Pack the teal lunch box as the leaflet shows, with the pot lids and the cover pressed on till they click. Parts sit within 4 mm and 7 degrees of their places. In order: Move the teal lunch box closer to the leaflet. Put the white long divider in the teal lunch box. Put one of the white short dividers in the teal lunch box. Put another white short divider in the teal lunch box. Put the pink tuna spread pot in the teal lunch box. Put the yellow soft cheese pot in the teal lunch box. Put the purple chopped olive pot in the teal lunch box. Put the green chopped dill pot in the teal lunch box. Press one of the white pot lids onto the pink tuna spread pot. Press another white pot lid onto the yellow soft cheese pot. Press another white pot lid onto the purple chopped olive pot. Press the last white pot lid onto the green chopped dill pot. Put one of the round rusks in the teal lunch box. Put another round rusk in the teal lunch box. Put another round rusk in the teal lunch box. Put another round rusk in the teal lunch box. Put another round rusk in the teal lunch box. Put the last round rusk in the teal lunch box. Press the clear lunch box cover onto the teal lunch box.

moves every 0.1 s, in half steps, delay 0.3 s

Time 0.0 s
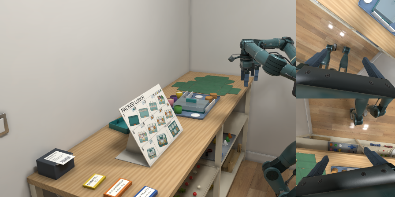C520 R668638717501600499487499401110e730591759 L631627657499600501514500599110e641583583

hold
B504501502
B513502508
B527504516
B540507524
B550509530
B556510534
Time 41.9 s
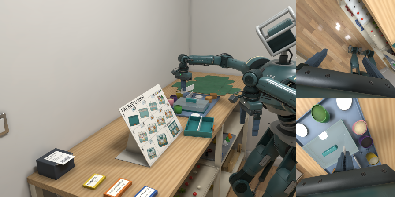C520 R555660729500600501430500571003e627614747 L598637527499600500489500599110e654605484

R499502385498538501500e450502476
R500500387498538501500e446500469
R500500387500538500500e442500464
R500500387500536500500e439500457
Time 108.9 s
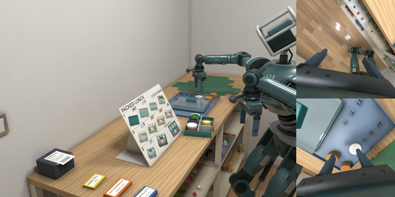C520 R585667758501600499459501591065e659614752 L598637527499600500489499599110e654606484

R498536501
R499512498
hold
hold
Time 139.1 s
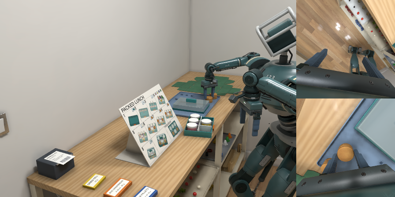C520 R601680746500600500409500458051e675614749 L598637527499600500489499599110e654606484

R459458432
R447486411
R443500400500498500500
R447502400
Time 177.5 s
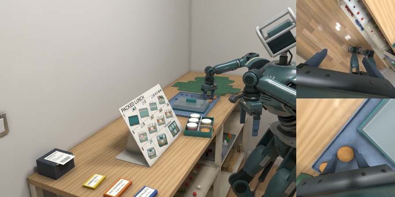C520 R601686746500600500412500453051e674614749 L598637527499600500489499599110e654606484

R499418496e502502499
R484416476500502500500e487500505
R471432451e465500509
R455462427e443500513
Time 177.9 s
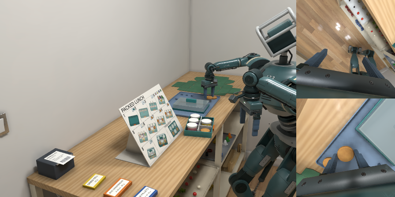C520 R601677746500600500412500453051e675615749 L598637527499600500489500599110e654606484

R447488411e423498512
R445500401e414498509
R448500398
R454500396
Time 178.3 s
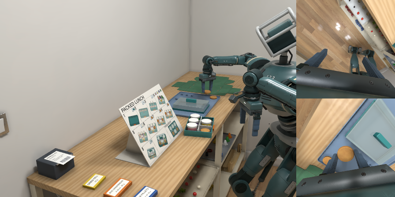C520 R594665734500600500412500453051e669616750 L598637527499600500489500599110e654606484

R461500393
R470500392499502503500
R475500390
R479500388
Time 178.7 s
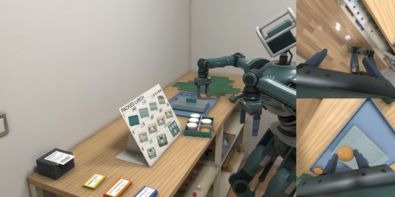C520 R584665712501600501412501453051e649615752 L598637527499600500489500599110e654606484

R483500387e403494464 Le500500500
R487500387498500501500
R490500388
R492500388
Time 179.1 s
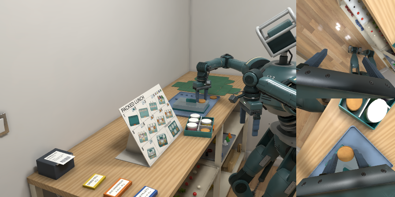C520 R579665689500600501411501454051e628615747 L598637527499600500489500599110e654606484

R491500386
R491500386498500501500e414496421
R492500388e422492414 Le500502500
R492500390e431494409
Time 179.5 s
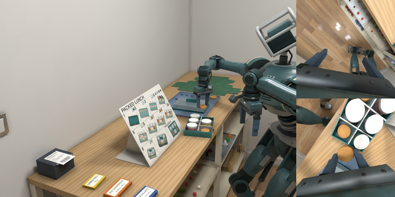C520 R577665665500600501411501454051e607614735 L598637527499600500489500599110e654606484

R492500388e439498406
R492500388498502501500e448496402
R493508396
R495526425
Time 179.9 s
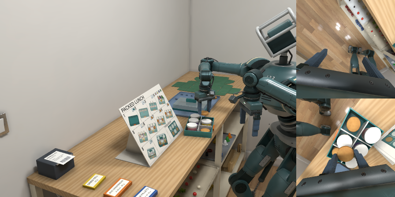C520 R575665640500600501411501454051e590613716 L598637527499600500489500599110e654606484

R497540458
R497530486
hold
hold
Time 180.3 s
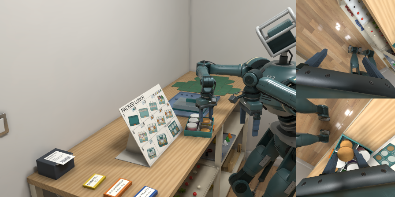C520 R573669621501600501411501455051e580614697 L598637527499600500489499599110e654606484

hold
R499516503
R499530503
R501532502
R500524500
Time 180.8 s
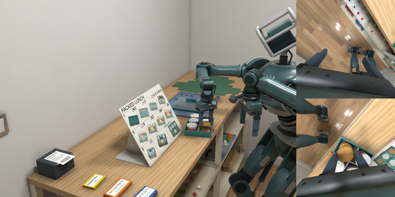C520 R573671621500600500411500455051e580616695 L598637527499600500489499599110e654606484

R500518500
R500516500
R499512503
R499508503
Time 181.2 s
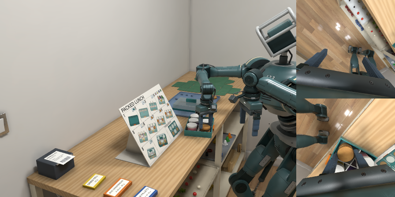C520 R573677621500600500411500455051e580619695 L598637527499600500489499599110e654606484

hold
R500502500
hold
hold
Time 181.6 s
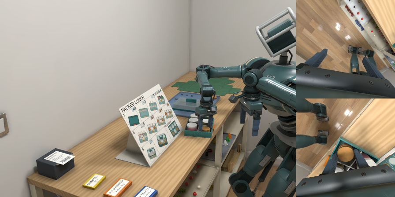C520 R573680621500600500411500455051e580620695 L598637527499600500489499599110e654606484

hold
R500500500500500500503
hold
R500490500
R500468500
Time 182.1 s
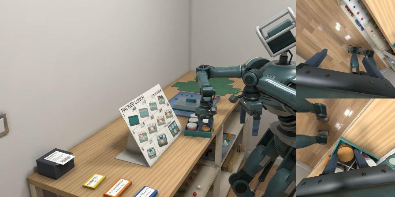C520 R573680621500600500411500455051e580620695 L598637527499600500489499599110e654606484

R501448513
R503436537500502500500
R506446566500506500500
R510474593500508500500
